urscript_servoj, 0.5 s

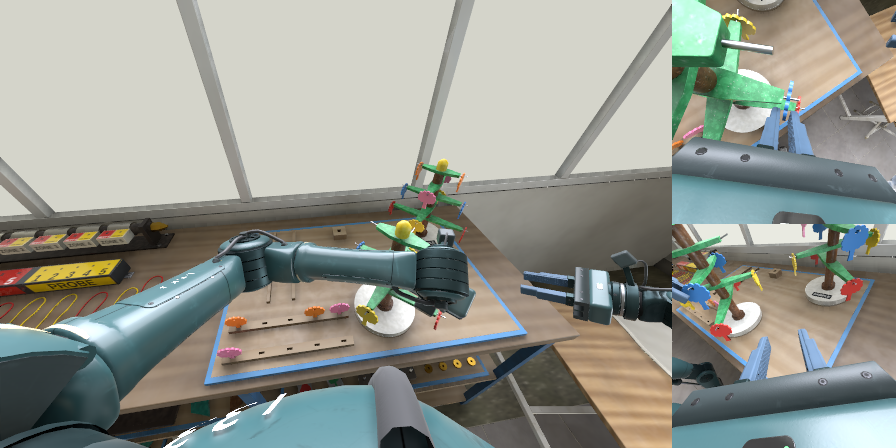R joints 35 67 -49 73 -36 58 -93, 515 -359 175, 43 80 -43, 88 -47 0, 40. L joints 64 1 -81 102 -142 92 66, 414 -122 200, 45 -21 -87, -43 -90 0, 13. Torso joints 479. Base. Camera 113 18 617, 75 16 -64, 21 -98 0
servoj([0.6155, 1.1658, -0.8522, 1.2678, -0.6202, 1.0070, -1.6270]) # right
rq_move(163) # right
servoj([1.1174, 0.0246, -1.4062, 1.7794, -2.4817, 1.6018, 1.1527]) # left
rq_move(225) # left
set_torso([0.479])
set_base([0.000, 0.000, 0.0000])

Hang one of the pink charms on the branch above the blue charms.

servoj([1.1296, 0.0327, -1.3905, 1.8273, -2.4642, 1.6425, 1.1692]) # left
rq_move(217) # left
set_base([0.000, 0.000, -0.0001])
